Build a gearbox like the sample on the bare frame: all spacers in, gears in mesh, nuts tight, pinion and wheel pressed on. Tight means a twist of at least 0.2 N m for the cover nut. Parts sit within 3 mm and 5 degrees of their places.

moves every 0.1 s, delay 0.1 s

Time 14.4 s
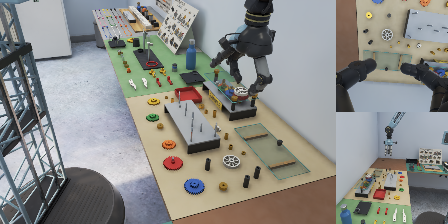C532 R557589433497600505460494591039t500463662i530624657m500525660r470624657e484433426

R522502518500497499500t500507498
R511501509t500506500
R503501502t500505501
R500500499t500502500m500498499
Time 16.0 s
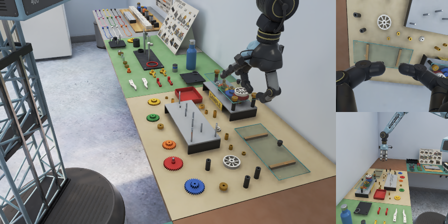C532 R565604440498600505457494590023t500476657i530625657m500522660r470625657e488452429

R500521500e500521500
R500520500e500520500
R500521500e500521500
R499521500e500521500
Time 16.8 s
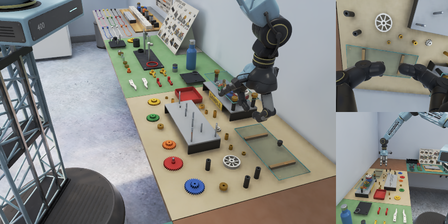C532 R565621440498600505457495590023t500476657i530625657m500522660r470625657e488469429

R500522500e501522500
R500521500e500521500
R500520500e500521500
R500521500e500521500
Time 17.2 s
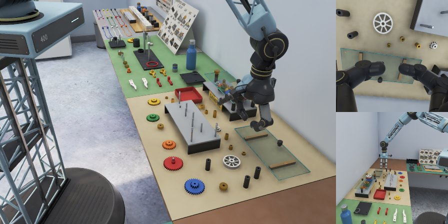C532 R565630440498600505457495590023t500476657i530625657m500522660r470625657e488478429

R500520500e500520500
R499520500e500520500
R500519500e500520501
R500521500e500521500
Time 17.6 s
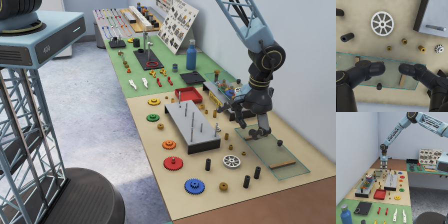C532 R565639440498600505457495590023t500476657i530625657m500522660r470625657e488486429

R500521500e500521500
R499521500e500521500
R500521500e500521500
R500519500e500520500
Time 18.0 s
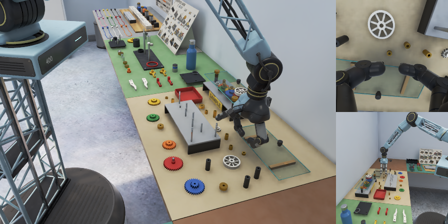C532 R565647440498600505457495590023t500476657i530625657m500522660r470625657e488495429

R500516500e499518500
R500511500e498514500
R500506500
hold
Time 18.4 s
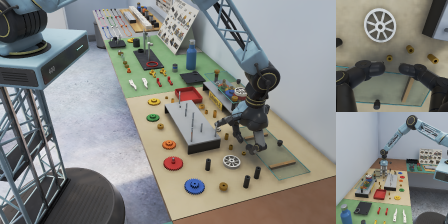C532 R565653440498600505457495590023t500476657i530625657m500522660r470625657e487500429

hold
hold
hold
hold
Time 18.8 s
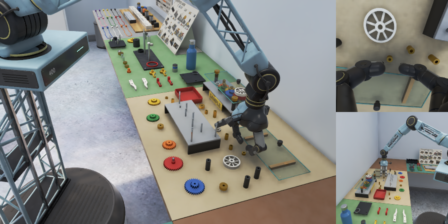C532 R565653440498600505457495590023t500476657i530625657m500522660r470625657e487500429

R500508500
R501515499
R501518499
R501515500t500502500m500499500
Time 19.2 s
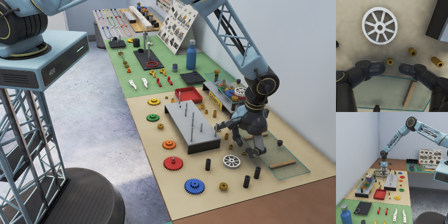C532 R566658439498600505457494590023t500476657i530625657m500522660r470625657e489504429

R500511501t500505500m500495500
R500507500
Rt500504500m500495500
Rt500503500m500495500
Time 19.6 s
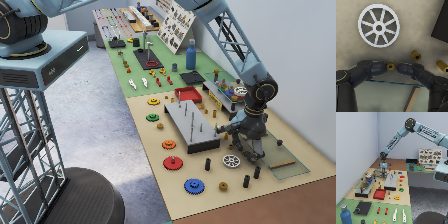C532 R565661439498600505457495590014t500480657i530625657m500517660r470625657e490506429

Rt500503500m500495500
Rt500503500m500495500
Rt500499500m500499500
Rt500500499i500498502m500497498r500498502
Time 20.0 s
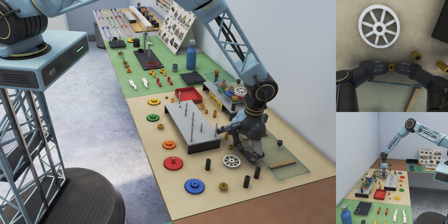C532 R565661439498600505457495590009t500482658i530625657m500514661r470625657e490506429

Rt500502498i500493506m500496497r500493506
Ri500493506r500493506
Rt500503499i500492506m500496499r500492506
R500498500i500492506r500492506
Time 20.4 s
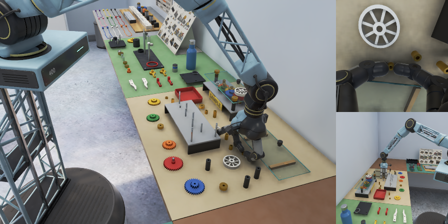C532 R565661439498600505457495590007t500482657i530618663m500512659r470618663e490506429

R500493500500501500500i500492506r500492506
R499484501t500503499i500492505r500492505
R498475502500502500500t500504499i500492505m500495498r500492505
R495468504500504500500i500492505r500492505
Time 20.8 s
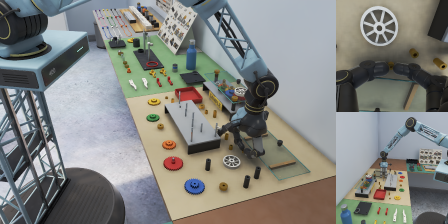C532 R565655440498600505458495591006t500483657i530608669m500512660r470608669e488501429

R492462507500506501500i500492505r500492505
R485456513500511501500i500492504m500494497r500492504
R477454521500517501500
R468459528500525500500i500496502r500496502
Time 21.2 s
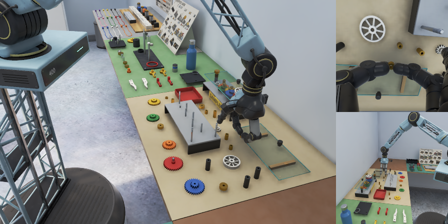C532 R559638445499600505473495596006t500483658i530598675m500512660r470598675e480486434

R461469535500533501500i500497501r500497501
R455482540500539501500
R452492543500543501500
R451498543500544501500
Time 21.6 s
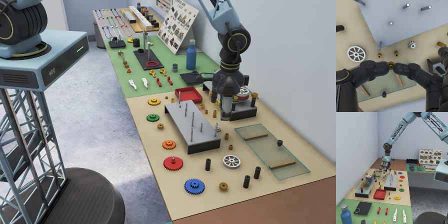C532 R542630460502600505524495597006t500483658i530595676m500512660r470595676e471468450

R453500542501543501500
R454504541501541501500
R456509539500538501500
R463514533500531501500
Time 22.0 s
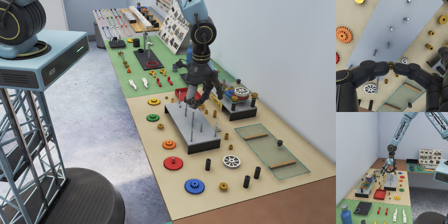C532 R523631477504600504574494567006t500483658i530595676m500512660r470595676e466460469

R476517522500520501500
R487516511500510501500
R495509504
hold
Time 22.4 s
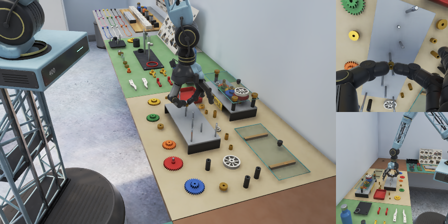C532 R516637483504600503586495551006t500483658i530595676m500512660r470595676e467462477

R500500500500500500500
hold
R500500500
hold
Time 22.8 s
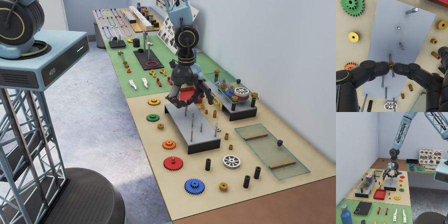C532 R516637483504600503586495551006t500483658i530595676m500512660r470595676e467462477

R499502500501500502500
R500505500501500505500e506507501
R500507500e507508502
R500507501500500502500
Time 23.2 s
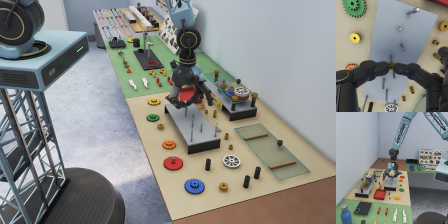C532 R516639483500600504586499551006t500483658i530595676m500512660r470595676e469464477

R500508500
R500511499
R500514500
R500514500
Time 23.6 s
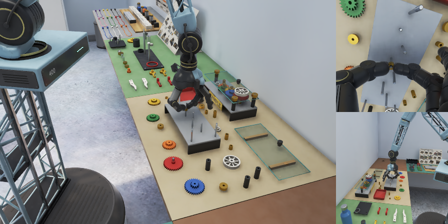C532 R516643483499600504586499551006t500483658i530595676m500512660r470595676e472467477

R500513500
R500513500
R500509500
R500506500
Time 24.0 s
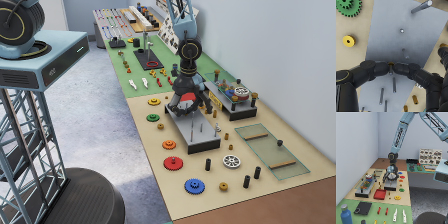C532 R516648483499600504586499551006t500483658i530595676m500512660r470595676e476471477

hold
hold
hold
Rt500502499m500497499
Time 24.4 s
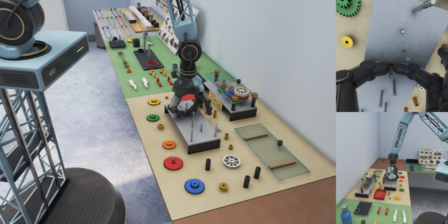C532 R516649483499600504586499551006t500483658i530595676m500512660r470595676e476471477

R500499500t500501500m500499500
Rt500499500m500501500
hold
Rt500498500m500502500
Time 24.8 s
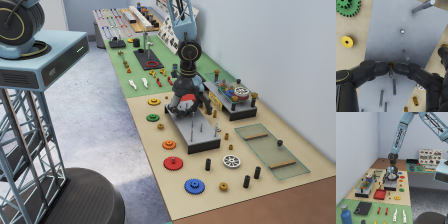C532 R516649483499600504586499551007t500483658i530595676m500512660r470595676e476471477

Rt500498500m500502500
Rt500495500i500514493m500506500r500514493
Rt500494500i500517491m500508500r500517491
Rt500496500i500517490m500506500r500517490
Ri500516489r500516489
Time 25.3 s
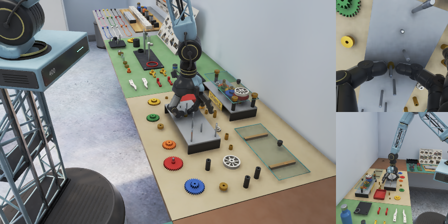C532 R516649483499600504586499551018t500478658i530609669m500519660r470609669e476471477

Ri500513490r500513490
R500493500
R500482500500501500500i500503497r500503497
R502465499500505500500t500499500i500504496m500502500r500504496
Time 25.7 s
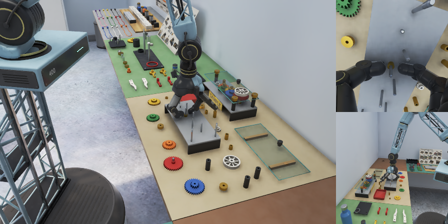C532 R516647483499600504586499551021t500476658i530621660m500521660r470621660e474469477

R507448497500510499500
R519450494500522499500m500501500
R535470490500538498500i500503497r500503497
R545493487500550498500
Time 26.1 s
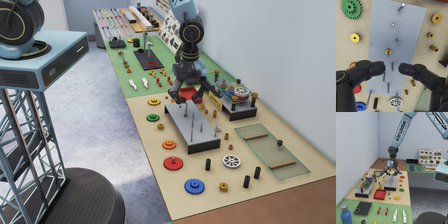C532 R521629481502600504595497530023t500476658i530621661m500522660r470621661e464459480

R545505487499555497500
R538510489498555497500i500503497r500503497
R532518492497554497500
R529527493496551497500i500503497r500503497e521539551
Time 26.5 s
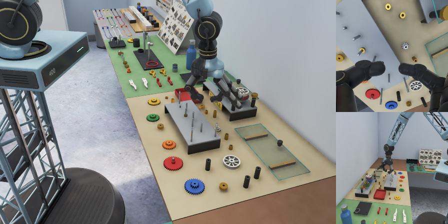C532 R538630477506600499590494456023t500476658i530619662m500522660r470619662e470468494

R524537494496548497500i500503497r500503497e523547551
R519541496496543498500i500503497r500506494
R512540497497531499500i500503497
R506532498498518499500
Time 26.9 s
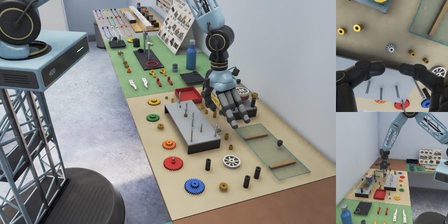C532 R547645474504599491545490411023t500476658i530617664m500522660r470618663e480487511

R501518498499508499500i500505496
R499507499i500506495
Ri500505496
Ri500505496
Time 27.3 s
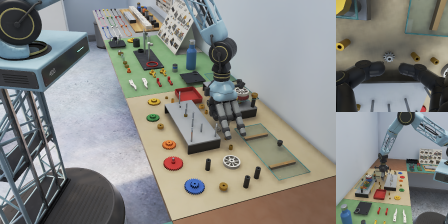C532 R548652474504599489534489407023t500476658i530619662m500522660r470619662e482491513

R500500500i500505496
R500504500i500505496
R500511500499500499500
R499516499
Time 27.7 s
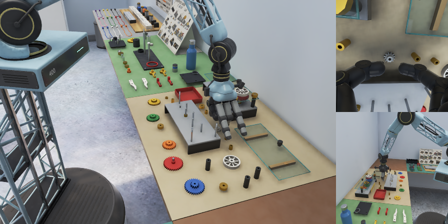C532 R548653474504599489535488407023t500476658i530624658m500522660r470619662e482493513

R499516500
R500512499t500504500m500496500
R500508500t500505500m500495500
R500505500m500495500
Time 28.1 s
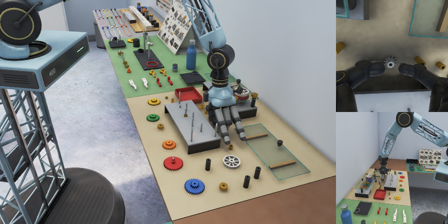C532 R548658474505599488535487407020t500477658i530623659m500520660r470619662e484496513

Rt500504500m500495500
Rt500503500m500495500
Rt500503500m500495500
Rt500504500m500495500
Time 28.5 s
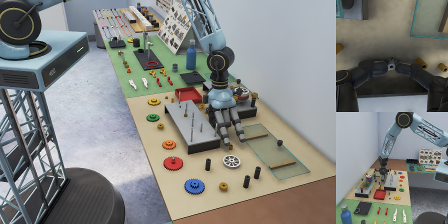C532 R548659474505599488535488407010t500481658i530623659m500515660r470619662e485497513

Rt500501499m500497498
Rt500502498i500499501m500495497r500503497
Ri500497502r500502499
Rt500504498i500497503m500494498r500501499
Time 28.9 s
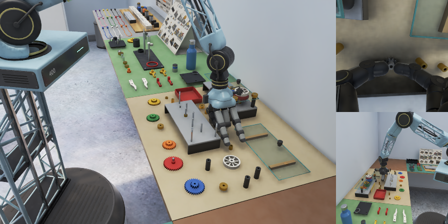C532 R548659474505599488535487407008t500482658i530621660m500513660r470618663e485496513

R500498500i500497502m500495498r500501499
R500493500500499500500i500495504r500499501
R499486500500498500500r500496503
R497476501500495500500i500495504m500494497
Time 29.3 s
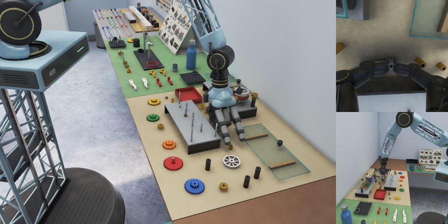C532 R548657474505599488536487407007t500482658i530616664m500512660r470618663e483494513

R494467504500491500500
R488459508500485500500t500505497i500496503m500492496r500496503
R481455513500478500500i500496502r500494504
R471457519500471500500
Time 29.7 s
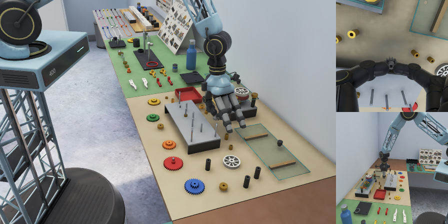C532 R543641477508599490554487417007t500483658i530611668m500512660r470612667e474479510

R464462524499465500500t500506497i500496503m500490495r500495503
R455474530499462500500t500507496i500492505r500494503
R448486535500460500500m500489494r500493504
R447506535500462501500t500508496i500496502m500488494r500492504
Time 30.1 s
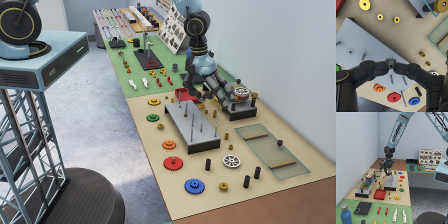C532 R526630489514599494588485455007t500483658i530604672m500512660r470605671e460461503

R452523531500465501500i500496502r500492504
R467533522500475501500i500496502r500493503
R483530511501486500500
R494519503501494500500i500496502m500488493r500497501
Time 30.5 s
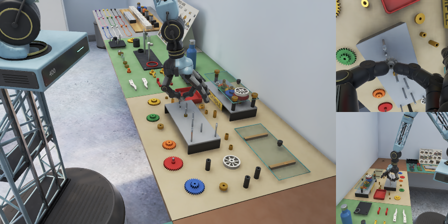C532 R512640498515599499598485491006t500483658i530600674m500512661r470596675e463462498

R498509501
hold
Ri500497501r500499501
hold
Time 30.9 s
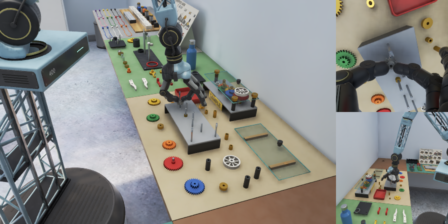C532 R511642499515599500599485493006t500483658i530597676m500512661r470595676e465464497

hold
R500502499
R500505499501500499500t500512493i500502499m500482489r500502499
R500507499t500513492m500479487
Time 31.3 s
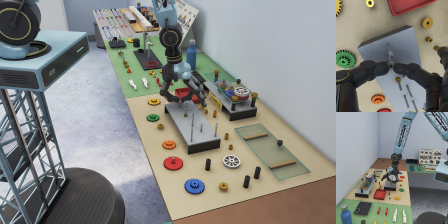C532 R511643498515599500599485492006t500483658i530595676m500512661r470595676e466464496

R500506499t500514492m500478486
R500506500t500515491m500477485
R500506500
R500507499t500516490i500499500m500476484r500499500
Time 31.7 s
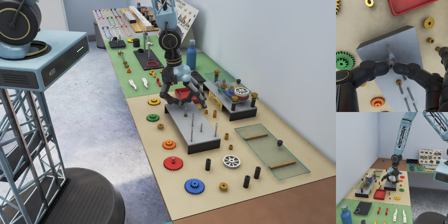C532 R511646498515599501599485492006t500483659i530596676m500512661r470596675e468466495

R500504500
hold
hold
R500504499
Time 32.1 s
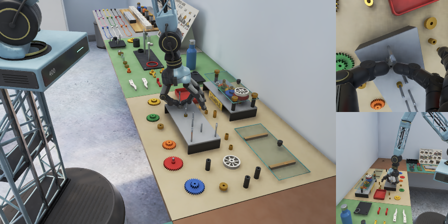C532 R511647498515599501599485492006t500483659i530595676m500512661r470595676e469467495

R500508499
R500510500
R500511499
R500512499
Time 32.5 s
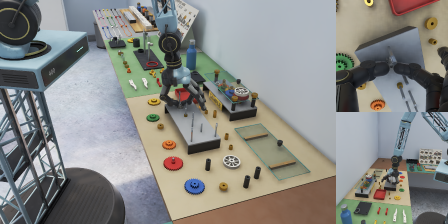C532 R511647499516599501598484492007t500483657i530595676m500513660r470595676e470468495

R500513499
hold
R501511499
R501508499
R501504499
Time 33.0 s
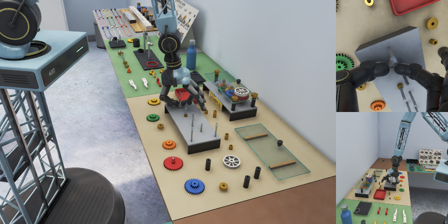C532 R511648499516599501598484492007t500484657i530595676m500514659r470595676e470468495

R501501499
R501498499
R500497499
R500497499
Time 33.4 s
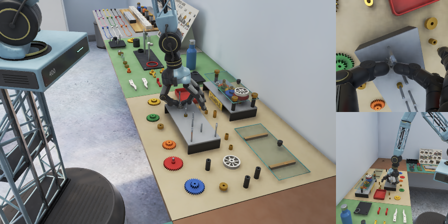C532 R511647499515599501599485492006t500483658i530595676m500512661r470595676e469467495

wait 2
R500497499t500508495m500487492
Rt500500499m500499500
R500497499t500499500m500501500
hold
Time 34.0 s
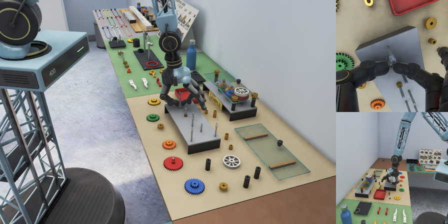C532 R511646498515599501599485492006t500483659i530595676m500512662r470595676e469467495

Rt500498500m500502500
R500500500i500502499m500503500r500502499
Rt500496500i500513493m500506499r500513493
Rt500494500i500520489m500508499r500520489
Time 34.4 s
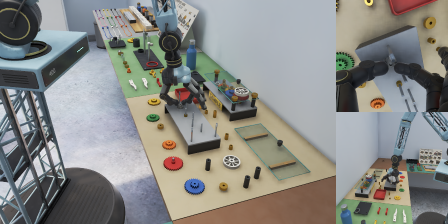C532 R511646498516599501599485492011t500481659i530599674m500515661r470598674e468466495

Rt500496499i500517490m500506499r500517490
Ri500513491r500516489
Ri500511492r500511492
R500494500500502500500i500509493r500508494
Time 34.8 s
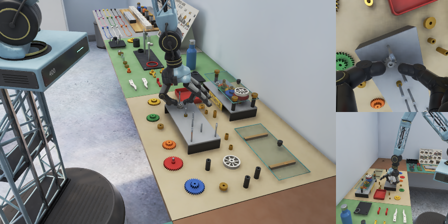C532 R511646498516599501598485492021t500477658i530619662m500521660r470620661e468466495

R501484500500504500500r500504497
R508472500500511501500t500499501m500501500
R518463500500521502500i500503497r500501499
R531460500500531503500t500499500e473489536
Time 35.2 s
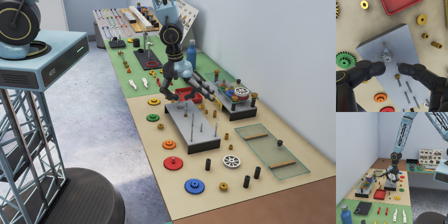C532 R514636498514599499596486477022t500476658i530622660m500522660r470624657e460461500

R546468500500541503500
R556482499501547504500r500502498
R557504500502548504500
R552521499502545503500
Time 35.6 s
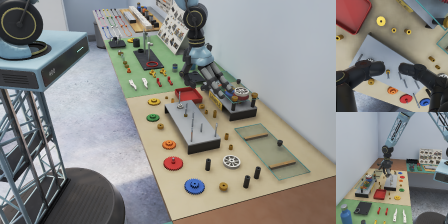C532 R534628498506600494566492425023t500476658i530622659m500522661r470623659e461468516

R541538498501540501500
R532548499501535500500
R518546500501524500500
R508535499501513499500
